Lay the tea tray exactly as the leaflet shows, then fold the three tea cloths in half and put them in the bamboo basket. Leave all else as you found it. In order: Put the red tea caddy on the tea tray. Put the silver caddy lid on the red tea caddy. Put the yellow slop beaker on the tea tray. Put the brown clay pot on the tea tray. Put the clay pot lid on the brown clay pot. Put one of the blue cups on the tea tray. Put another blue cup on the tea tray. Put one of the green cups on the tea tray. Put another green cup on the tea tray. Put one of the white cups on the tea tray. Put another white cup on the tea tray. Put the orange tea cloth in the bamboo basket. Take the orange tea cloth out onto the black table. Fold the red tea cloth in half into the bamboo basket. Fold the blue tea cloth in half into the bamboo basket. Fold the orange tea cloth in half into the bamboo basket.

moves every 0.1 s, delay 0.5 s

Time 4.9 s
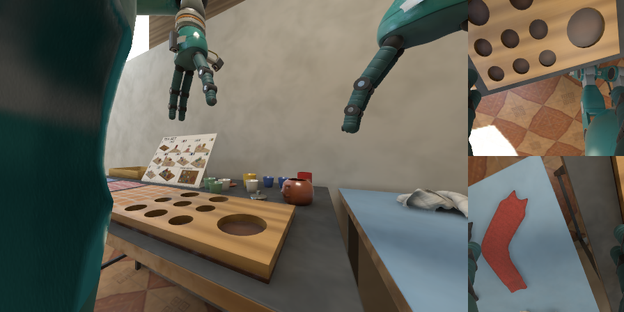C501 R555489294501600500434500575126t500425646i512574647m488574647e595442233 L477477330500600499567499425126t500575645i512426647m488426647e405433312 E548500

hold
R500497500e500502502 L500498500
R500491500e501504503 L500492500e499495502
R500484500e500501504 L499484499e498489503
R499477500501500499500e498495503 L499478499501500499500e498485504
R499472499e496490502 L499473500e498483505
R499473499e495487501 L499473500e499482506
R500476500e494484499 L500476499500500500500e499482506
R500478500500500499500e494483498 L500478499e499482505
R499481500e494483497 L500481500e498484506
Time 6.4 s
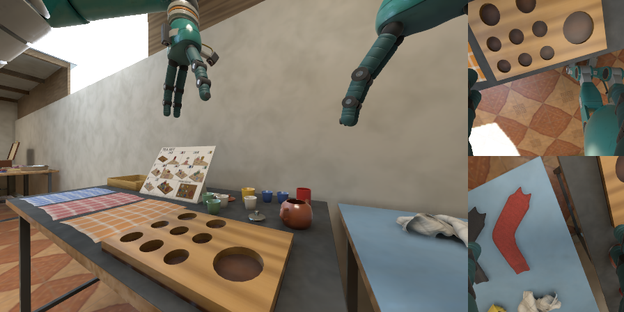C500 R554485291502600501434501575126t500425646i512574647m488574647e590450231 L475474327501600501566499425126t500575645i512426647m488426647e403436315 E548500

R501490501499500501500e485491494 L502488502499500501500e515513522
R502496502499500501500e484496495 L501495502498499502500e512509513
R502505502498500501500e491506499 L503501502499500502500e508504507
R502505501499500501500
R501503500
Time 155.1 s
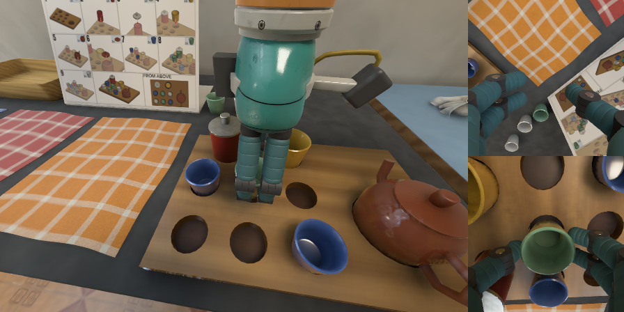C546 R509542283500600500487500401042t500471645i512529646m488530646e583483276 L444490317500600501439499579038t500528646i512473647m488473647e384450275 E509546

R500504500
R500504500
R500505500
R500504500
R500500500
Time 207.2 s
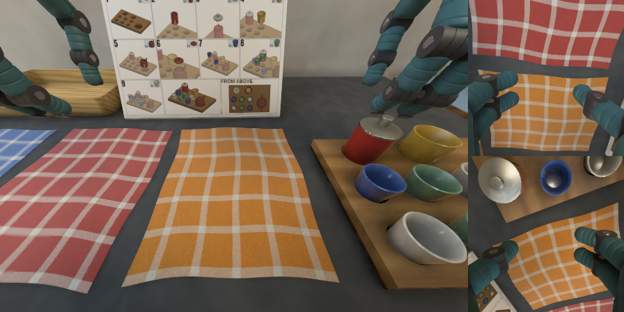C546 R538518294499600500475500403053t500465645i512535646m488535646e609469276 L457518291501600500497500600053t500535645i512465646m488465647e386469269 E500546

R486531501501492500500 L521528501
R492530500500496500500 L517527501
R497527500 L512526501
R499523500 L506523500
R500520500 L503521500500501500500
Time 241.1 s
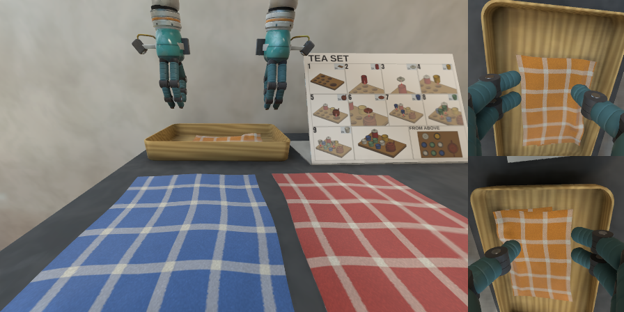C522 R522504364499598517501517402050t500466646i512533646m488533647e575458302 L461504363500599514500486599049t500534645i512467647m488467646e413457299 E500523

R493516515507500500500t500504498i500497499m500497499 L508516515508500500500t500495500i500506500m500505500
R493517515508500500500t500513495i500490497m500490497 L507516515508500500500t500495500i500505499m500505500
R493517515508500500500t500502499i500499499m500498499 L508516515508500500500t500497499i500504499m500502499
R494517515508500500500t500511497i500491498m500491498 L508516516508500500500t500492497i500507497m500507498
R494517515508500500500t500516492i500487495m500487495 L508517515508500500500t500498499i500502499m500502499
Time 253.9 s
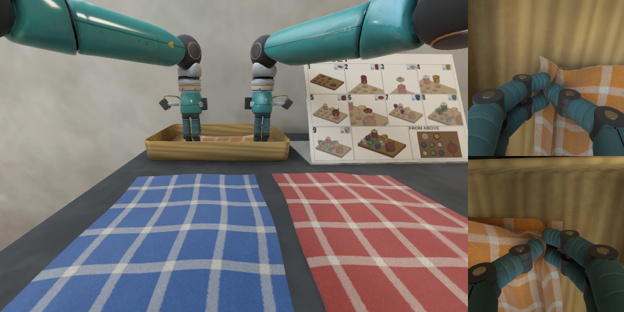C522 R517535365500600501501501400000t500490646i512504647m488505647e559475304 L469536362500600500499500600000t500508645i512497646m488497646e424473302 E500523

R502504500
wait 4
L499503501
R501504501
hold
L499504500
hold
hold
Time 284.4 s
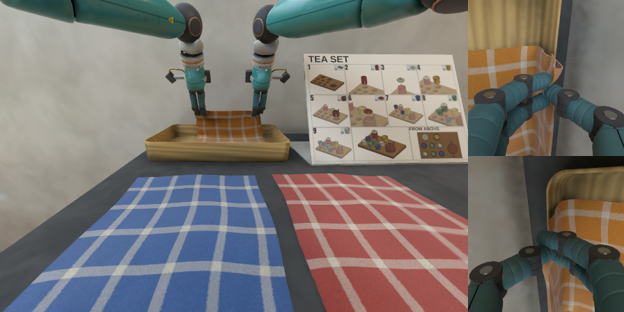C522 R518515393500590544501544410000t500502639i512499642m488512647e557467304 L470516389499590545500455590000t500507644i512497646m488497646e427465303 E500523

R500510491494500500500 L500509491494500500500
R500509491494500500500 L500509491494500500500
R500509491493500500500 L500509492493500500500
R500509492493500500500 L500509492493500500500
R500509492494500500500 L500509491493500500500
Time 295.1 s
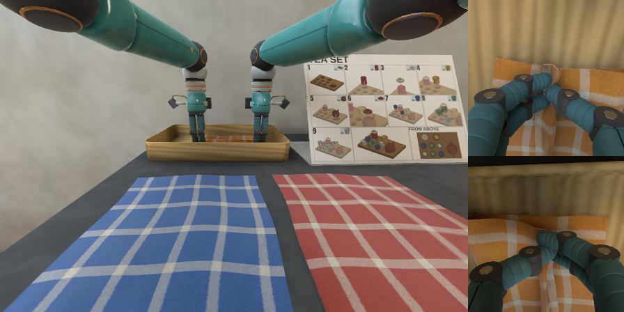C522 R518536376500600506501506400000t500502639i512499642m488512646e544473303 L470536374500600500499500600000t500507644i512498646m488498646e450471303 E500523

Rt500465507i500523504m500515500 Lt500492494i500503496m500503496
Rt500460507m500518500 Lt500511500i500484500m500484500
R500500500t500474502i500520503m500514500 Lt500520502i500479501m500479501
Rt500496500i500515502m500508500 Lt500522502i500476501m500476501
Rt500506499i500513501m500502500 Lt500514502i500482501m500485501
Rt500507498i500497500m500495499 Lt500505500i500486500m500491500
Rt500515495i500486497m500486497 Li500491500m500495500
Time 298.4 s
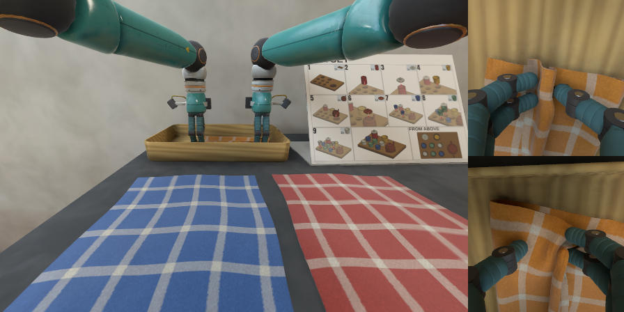C522 R518535372500600506501506400036t500473646i512527647m488526647e553475303 L470536372500600500499500600015t500517645i512484646m488485646e441472303 E500523

R500501497
R500501498 L500501499
hold
R500501500i500502501
hold
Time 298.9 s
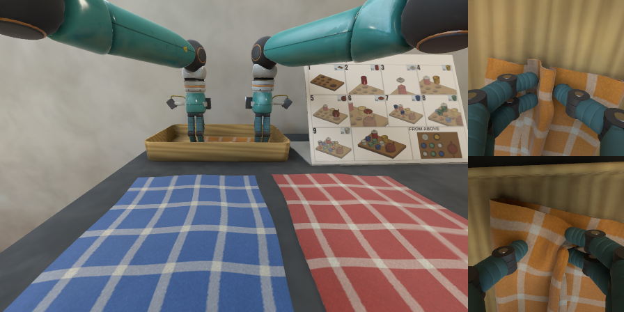C522 R518535370500600506501506400036t500473646i512526647m488526647e557476303 L470536370500600500499500600015t500517645i512484646m488485646e438472303 E500523

hold
R500500500 L500500500
R500498500 L500499500
R500496501i500502500 L500496500
R500494501i500501500 L500494500
R500493500i500499500 L500492500
R500492500i500498500 L500491500t500509500i500493500m500491500
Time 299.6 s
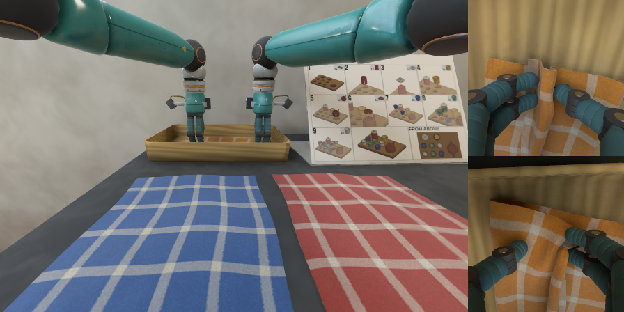C522 R518535369500600506501506400036t500473646i512526647m488526647e558476303 L470536370500600500499500600015t500517645i512484646m488485646e437473303 E500523

R500491500 L500490500t500510500i500491500m500490500
R500491500 L500491500
R500492500 L500492500
R500492500 L500492500
R500493500 L500493500
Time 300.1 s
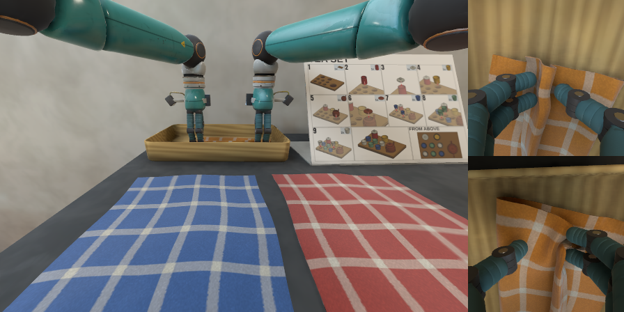C522 R518532369500600506501506400036t500473646i512527647m488526647e558475303 L470533370500600500499500600019t500518645i512482646m488483646e436471303 E500523

R500495500 L501494500
R500496500 L501495500
R500497500 L500497500
R500498500
L500500500
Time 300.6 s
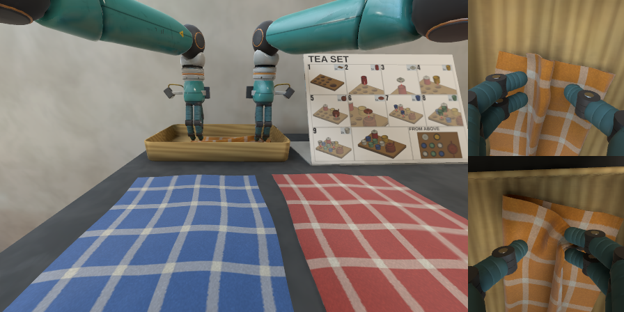C522 R518527369500600506501506400036t500473646i512526647m488526647e558473303 L470528370500600500499500600036t500527645i512474646m488474646e436468303 E500523

hold
hold
L500500500
hold
hold
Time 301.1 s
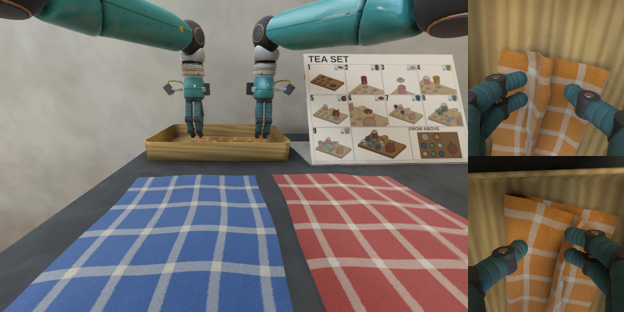C522 R518526369500600506501506400036t500473646i512526647m488526647e558472304 L470527370500600500499500600036t500527645i512474646m488474646e436468303 E500523

R500501501t500506500i500494500m500495500 L501500502501500500500t500496500i500504500m500504500
R501501503501501500500 L501500504502501500500
R501501505501502500500i500494500m500495500 L502500505503502500500t500496500
R502501506501502500500t500503499i500497499m500497499 L503501507503502500500t500496500i500504500m500504500
R502501506502503500500t500509497i500493498m500493498 L504501509504502500500t500500501i500500501m500499500
R502501507502503500500t500501500i500499500m500498500 L505500510505503500500t500493498i500505499m500505499
R503502509502503500500 L505500512505503500500t500499500i500502500m500502500
R502502510502504500500 L505501514506503499500t500493498i500505499m500505499
R502503510502504500500 L505502514507504499500t500501501i500501501m500500501
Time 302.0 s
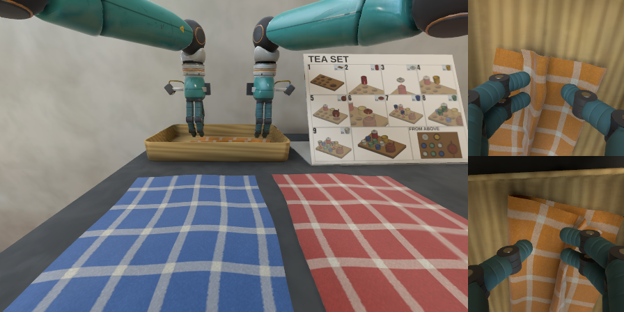C522 R518526371500600507499507400025t500479646i512520647m488521647e557472304 L471526372500600503501497600028t500523645i512477646m488478646e437467303 E500523

R502504509503504500500 L504502513507504500500t500496499i500503499m500502499
R501505508503503500500 L503503512505503500500t500503501i500499501m500499501
R502505507502502500500 L502504510504503500500
R501504506501502500500 L502505509504502499500
R501504504501502500500 L501506508504502499500
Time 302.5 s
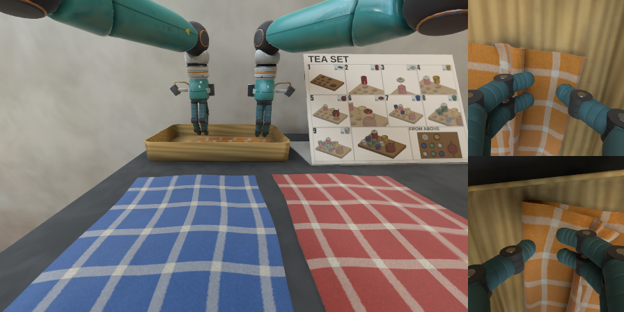C522 R519527375501599510492510401021t500480645i512519647m488519646e553471304 L474527379501599513507487599019t500518644i512482646m488482646e441468303 E500523

R500504504 L501505506503502500500
R501504504501501499500 L500504505503501500500
R500502502 L500503504502501500500
R500502502501501500500 L500502503501501500500
hold
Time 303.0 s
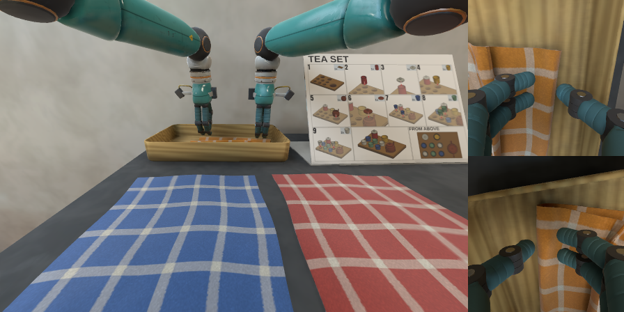C522 R520530379501599514487514402021t500480645i512519647m488519646e550471303 L475529385503598522512478597022t500520645i512481647m488481647e444469303 E500523

hold
hold
hold
R500501500 L500502500
R500502500 L500504501
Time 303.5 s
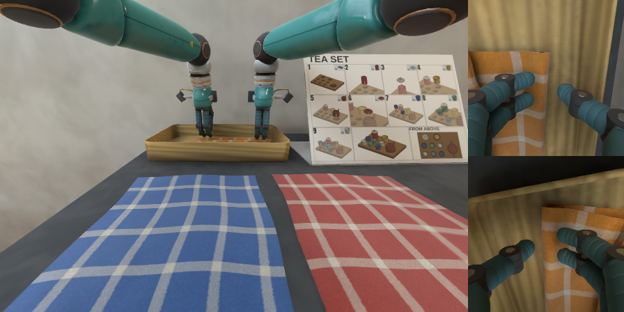C522 R521531381502599516485516402021t500480645i512519647m488519646e548472303 L476531387504597526514474596022t500520645i512481647m488481647e445470303 E500523

R500504500 L500505501501500500500
R500505501 L500505500
R500505501 L499505500
R500503500 L500504500500500499500
R500503500 L501503500
L500502501
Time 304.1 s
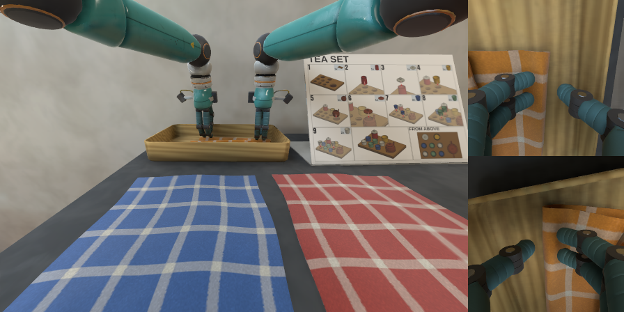C522 R520532381502599516485516402021t500480645i512519647m488519646e548472303 L476532387504597526514474596022t500520645i512481647m488481647e445470303 E500523

hold
R500500500501501500500 L500500500
hold
R501501500500500500500
hold
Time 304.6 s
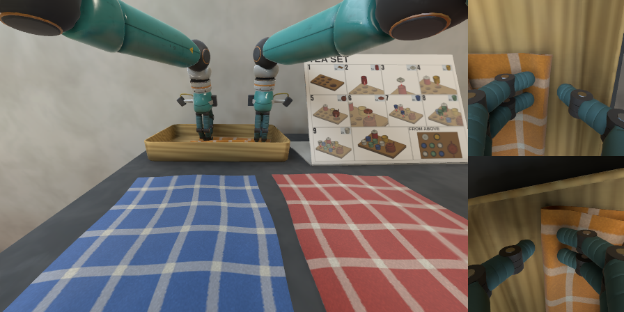C522 R520534381502599516485516402021t500480645i512519647m488519646e547473303 L476534387504596526514473595022t500520645i512481647m488481647e445472303 E500523

hold
hold
L500501500
R500501500
L500502500
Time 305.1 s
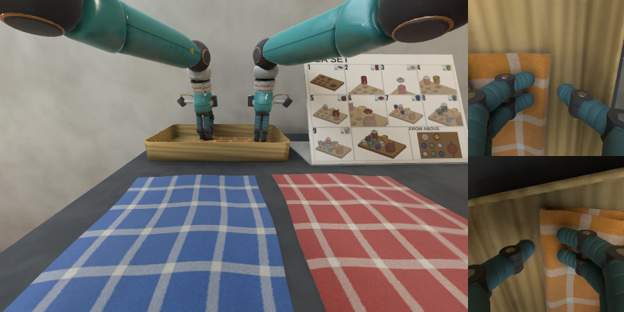C522 R520534381502599516485516402021t500480645i512519647m488519646e548473303 L476534387504596526514473595022t500520645i512481647m488481647e445472303 E500523

R500502500
L500501500
L500501500
hold
hold
hold
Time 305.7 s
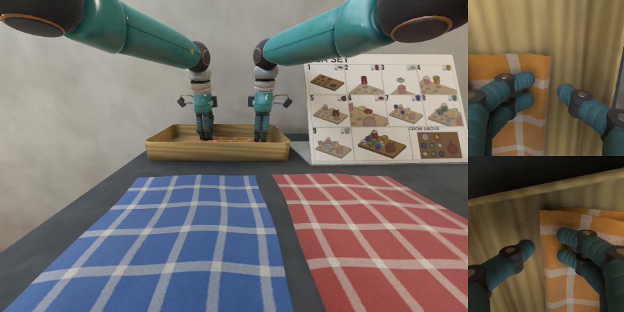C522 R520534381502599516485516402021t500480645i512519647m488519646e547473303 L476535387504596526514473595022t500520645i512481647m488481647e445472303 E500523

R500501500 L500501501
R500502500
L501501500
R500502501i500501500
L500502500
Li500499500
R499501500500499499500 Li500498500
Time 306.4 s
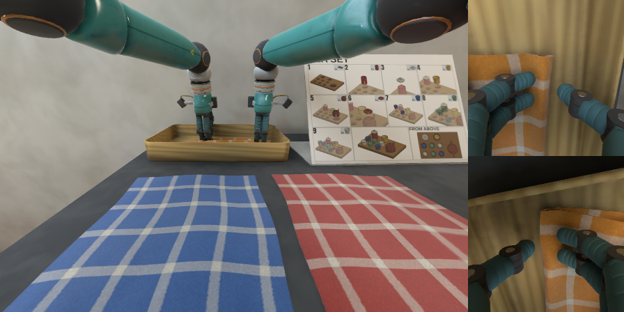C522 R520535381502599516485516402021t500480645i512518647m488519646e547474303 L475535387504596526514473595022t500520645i512481647m488481647e446472303 E500523

R499501499499499499500i500502501 L500501499499499501500
R499501499499499500500m500501500 L499501498498499501500
R499501499499498500500 L499502497498499500500i500497500
R499501499499498500500 L499502496498498500500
R499501498499498500500i500503501 L499501496498498500500i500497501m500498501
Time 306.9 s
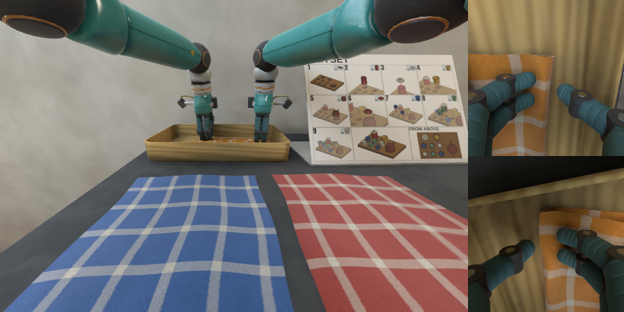C522 R520535382502599516485516402021t500480645i512518646m488519646e546473303 L476535387504596526514473595021t500520645i512482646m488481646e445472303 E500523

R499501498499498500500m500501501 L499501496497498500500i500496502
R499501499498499500500 L499502496497498500500m500497501
R499502498498499500500 L499502495497498501500
R498501498499498500500i500504501m500502501 L498502495497498501500
R499501498499498500500 L498502495497498500500i500496502m500497501
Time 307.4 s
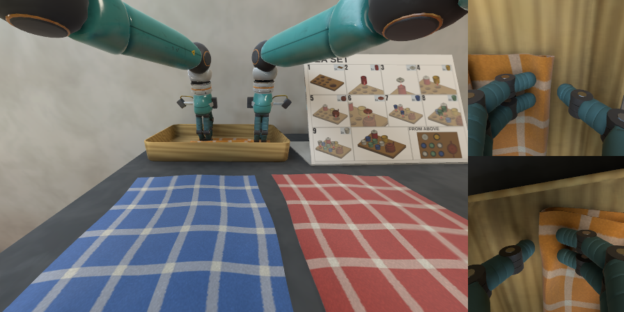C522 R520535381502599514488514402021t500480645i512518646m488519646e545473303 L475535386503597523512477596020t500520645i512482645m488483646e446472303 E500523

R499501498498498500500 L498502495497498500500
R498501498498498500500 L498502495497498500500m500497501
R498501498498497500500 L498502495497498500500
R498502498m500502500 L498502495497498500500
R499501498499498500500 L498502495497498500500i500495501
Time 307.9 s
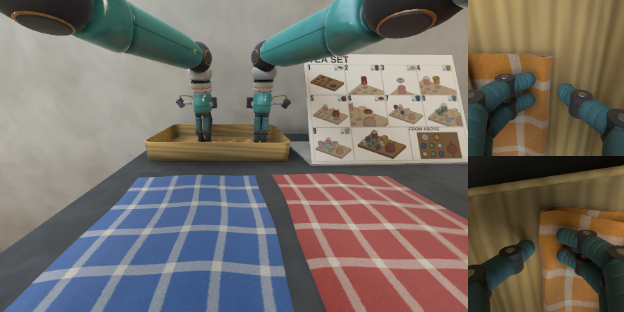C523 R519534379502599512493512401021t500480645i512518646m488518647e544471302 L474534382501598518507482598021t500520645i512482646m488482646e449470301 E500523

R499501498m500503500 L498502495496498500500
L498502496497498500500
hold
Ri500502501m500501500 L499502499
Lm500499500
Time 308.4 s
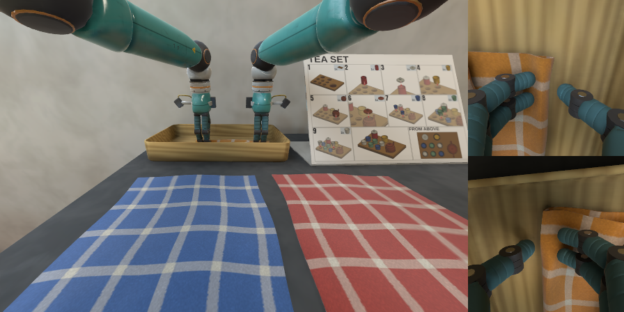C522 R518535378501600509495509400022t500480645i512519646m488519647e538471302 L474535380501599513505487599022t500520645i512482647m488481647e448471303 E500523

Li500497501
Rm500500501e476493495
R500501500499500500500 Li500498501
R500501499499499501500m500499500 L499502498500500501500
R499501498 L499502496m500500499
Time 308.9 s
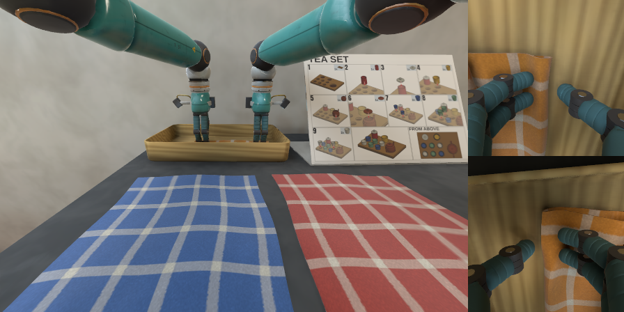C522 R518535378501600508496508400023t500480645i512520647m488520646e540472302 L473535379501600510503490599023t500520645i512480647m488480647e449471303 E500523

R499502497500499500500 L499502496499500500500m500500499
R500502497499499500500 L499503497498499500500m500501500
R500501498498499500500i500502501 L499502497498499500500i500497502
R499501498498499500500 L499502496498499500500
R498502498499499500500 L499502496498499500500
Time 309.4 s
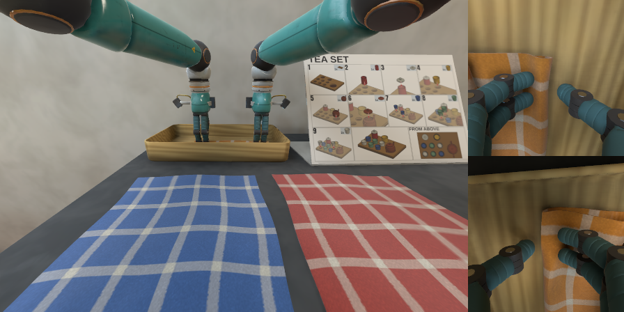C522 R518535377500600507497507400022t500480645i512519647m488519647e541472302 L473536378500600510503490599022t500520645i512481647m488480647e446471303 E500523

R498502497499499500500i500503501 L499503497498499500500
R499501497499499500500 L499502497498499500500
R499502498498499501500i500504502 L499502496498499500500i500494501
R499502498 L499502496498499500500
R499501498499499500500 L499502497498499500500i500494501
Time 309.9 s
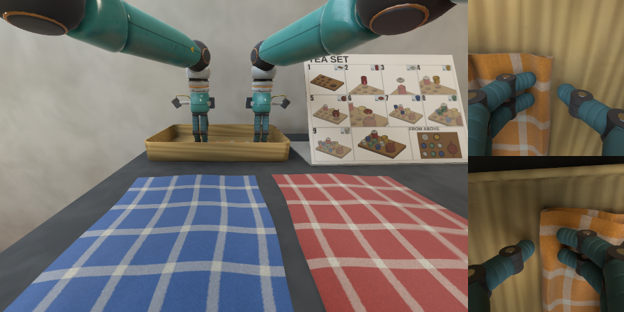C522 R518536376500600505499505400021t500480645i512518646m488519646e541472302 L473536376500600506501494600021t500520645i512483647m488481646e446471303 E500523

R501502499 L500502499
L500502500
Ri500505501 Li500495501m500499500
hold
hold
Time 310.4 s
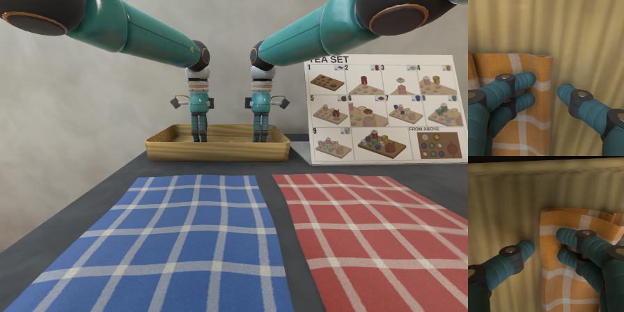C523 R517534374500600502503502400021t500480645i512518647m488519646e542471302 L472535372499600502497498600021t500520645i512481646m488482646e447470301 E500523

Rt500505500i500496501m500495500 Lt500496500i500503501m500504500
Ri500495500 Li500504500
Rt500505500i500495500 Lt500496500i500504500m500504500
Rt500505500i500494500m500495500 Lt500496500i500505500m500505500
Rt500505500i500495500m500495500 Lt500496500i500504500
R500502501t500505500i500495500m500495500 Lt500496500i500504500m500504500
R500503501t500505500i500495500m500495500 Lt500496500i500504500m500505500
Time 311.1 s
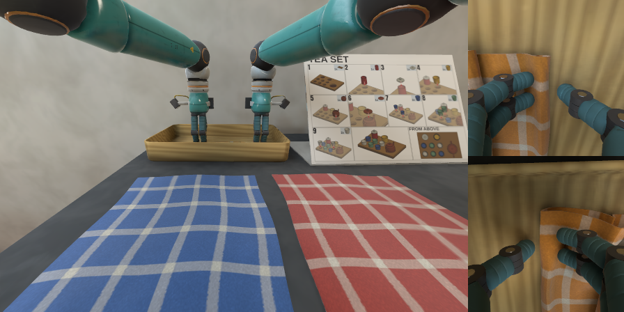C522 R517536374500600502501502400018t500482646i512517647m488517647e541472302 L472536374499600502499498600020t500518645i512481647m488482646e446471303 E500523

Rt500506500i500495500m500495500 Lt500496500i500504500
Rt500502499i500499500m500494500 L500502501t500496500i500504500m500505500
Rm500494499 L500503501t500495500i500504500m500505500
Rm500493499 Lt500495500i500504500m500505500
Rm500493499 Lt500494499i500504500m500505500
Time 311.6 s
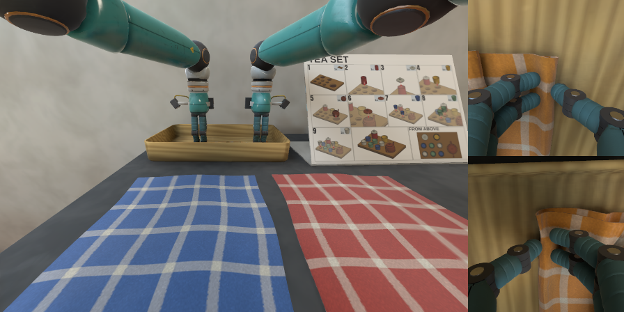C522 R517536374500600502501502400007t500488646i512511647m488511647e541472302 L472536374499600502499498600008t500512645i512487646m488488646e446472303 E500523

Rt500511496i500494498m500493497 L500504501t500499499i500505500m500506500
Rt500520490i500486494m500487493 Li500506500m500506500
Rt500528484i500480490m500480488 L500504501t500489495i500506497m500507496
Rt500525484i500482490m500479488 Lt500477489i500513493m500514492
Rt500522486i500485492 L500503501t500468481i500520488m500521487
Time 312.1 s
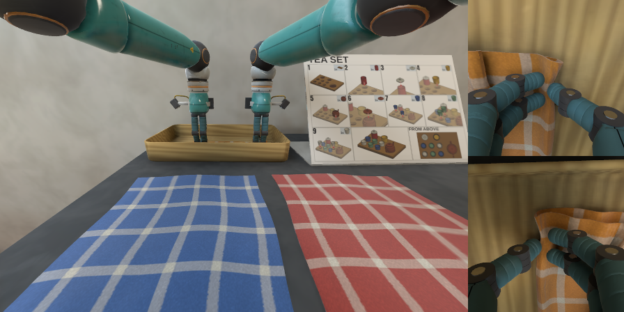C522 R517536374500600502501502400004t500487647i512510647m488507647e541472302 L472536374499600502499498600001t500510647i512491647m488493647e446472303 E500523

R500501501t500516490m500487493
R500501500 L499503500
R500502500
R500503501 Li500517491
R500503501 L500503500
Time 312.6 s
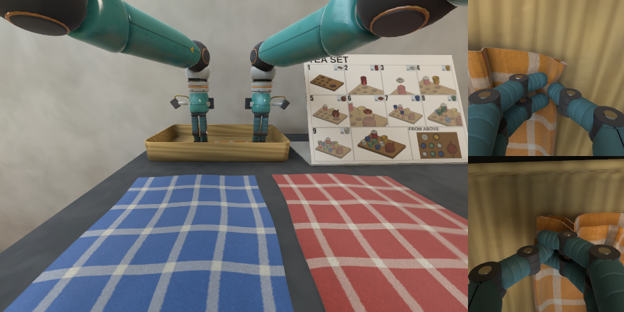C522 R517536374500600502501502400000t500501640i512500642m488496642e541472302 L472536374499600502499498600000t500508646i512494646m488497646e446472303 E500523

R500503500
L500504500
R500504500
hold
hold
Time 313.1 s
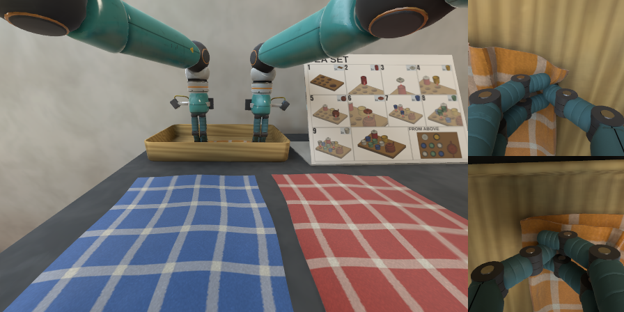C522 R517537374500600502501502400000t500501641i512500642m488495642e539472302 L472536374499600502499498600000t500506645i512496645m488497646e446472303 E500523

hold
R500503500
hold
hold
hold
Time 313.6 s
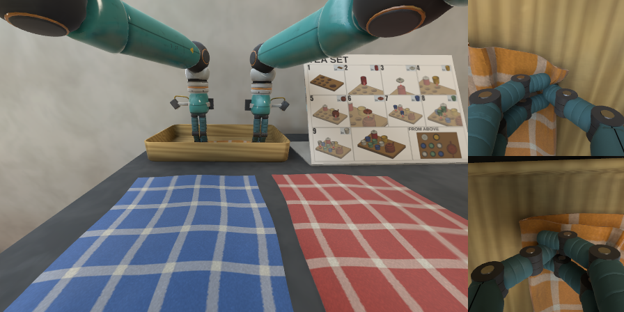C522 R517537374500600503501503400000t500501641i512500642m488495642e540472302 L472536374499600502499498600000t500506645i512496645m488497646e446472303 E500523

hold
L500503500
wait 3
R500503497
R500502495499500500500
R501502494
R500502494
R501502494499500500500
R501502494
R501502494
R500502494499500500500
R500502494
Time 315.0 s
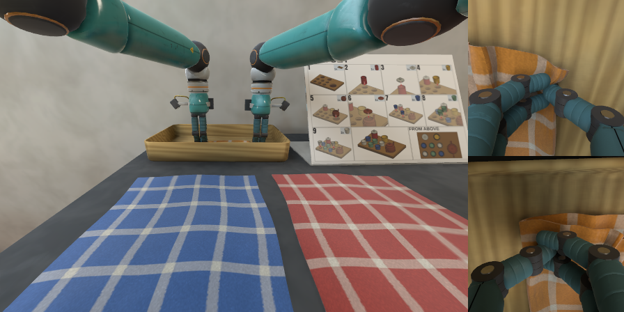C522 R517537372500600502501502400000t500501641i512499642m488495642e548475303 L472536374499600502499498600000t500506645i512496645m488497646e446472303 E500523

R500502494498500500500
R500502494
R500502494
R501502493
R501502495499501500500
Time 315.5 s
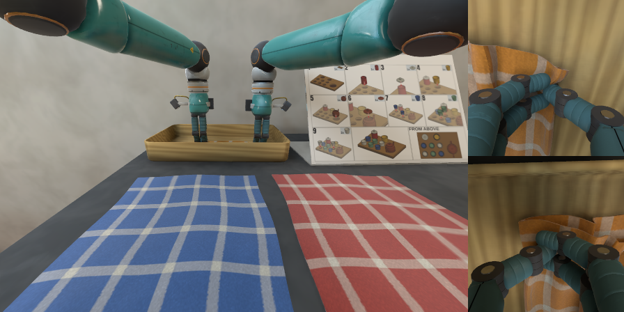C522 R517537369500600501501501400000t500502641i512499642m488495642e553477303 L472536374499600502499498600000t500506645i512496645m488497646e446472303 E500523

R500502497
R500502499
Rm500488493
hold
R500500500t500514491i500490496m500489494
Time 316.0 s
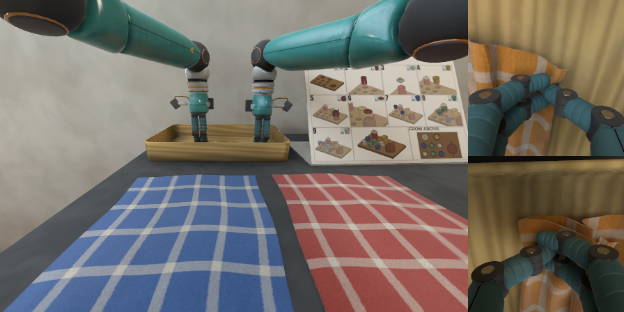C522 R517537366500600500501500400000t500502641i512499642m488495642e557479303 L472536374499600502499498600000t500506645i512496645m488497646e446472303 E500523

R500498500t500503497i500500499m500500499
R500496500499500500500t500488503i500513503m500515503
R501495501t500480505i500519504m500517503
R500494502499499500500t500480505m500518503
R500494502t500481506m500518505
R499495502499500500500i500507502
R500497503
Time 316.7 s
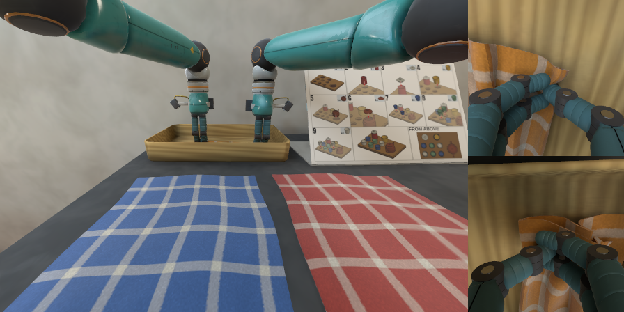C522 R517536365500600499500499400000t500501641i512499642m488497643e557478303 L472536374499600502499498600000t500506645i512496645m488497646e446472303 E500523

R500498503499500500500
R500500503m500501500
R500500502499500500500
R500501502
R499501502499500500500
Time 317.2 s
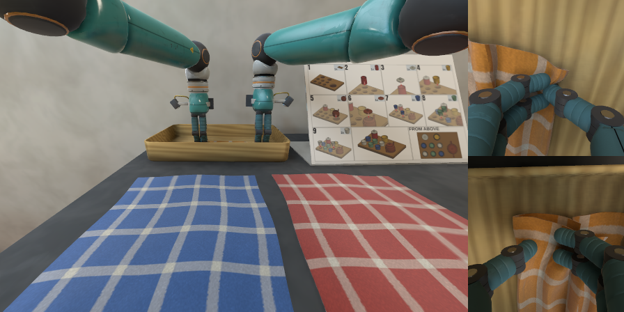C522 R517533366500600497501497400018t500482645i512517646m488516647e554476303 L472536374499600502499498600000t500506645i512496645m488497646e446472303 E500523

R500502501
R500502500499500500500
hold
hold
hold
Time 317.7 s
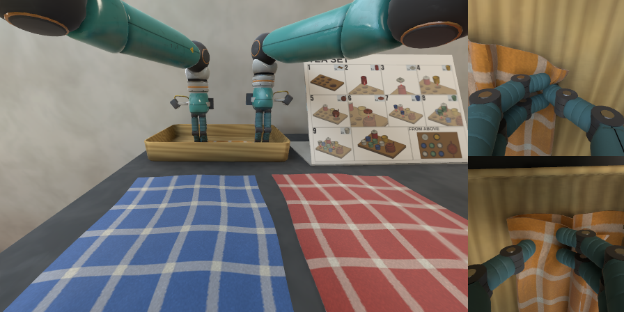C522 R517533367500600496501496400020t500481646i512518647m488518647e550474303 L472536374499600502499498600000t500506645i512496645m488497646e446472303 E500523

R500499502501500500500
R500499504502500500500
R500499505504500500500
R500498506505500500500
R500498508505500500500
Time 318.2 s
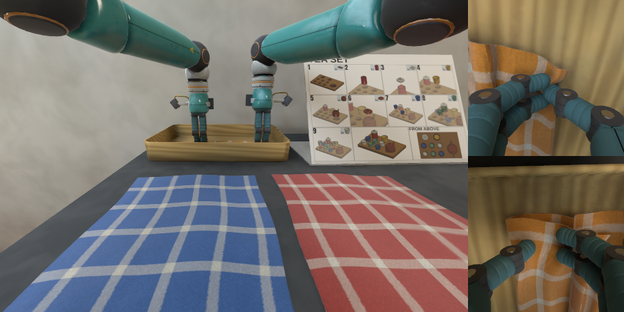C522 R517533367500600495501495400020t500481646i512518647m488518647e549474303 L472536374499600502499498600000t500506645i512496645m488497646e446472303 E500523

R500499509505500500500
R500500508504500500500
R500501508503500500500
R499502508503500500500
R500504506
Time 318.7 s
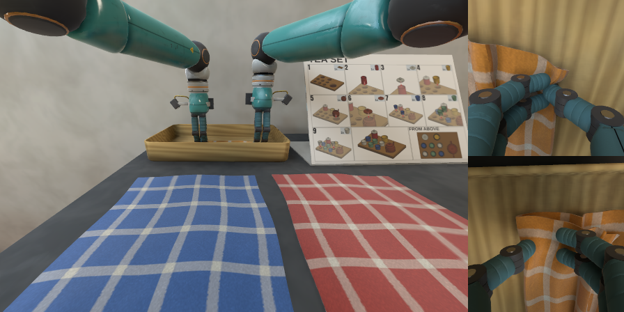C522 R517532371500600502501502400020t500481646i512518647m488518647e552474303 L472536374499600502499498600000t500506645i512496645m488497646e446472303 E500523

R501505503501500500500
R500505501
R500505501
hold
R499502500
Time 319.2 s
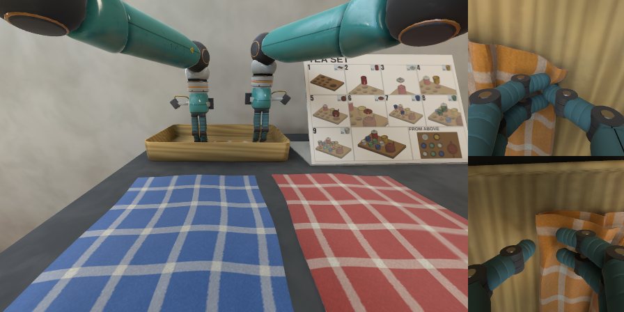C522 R517533375500600508501508400020t500481646i512518647m488518647e550474303 L472536374499600502499498600000t500506645i512496645m488497646e446472303 E500523

hold
hold
hold
hold
R500501500
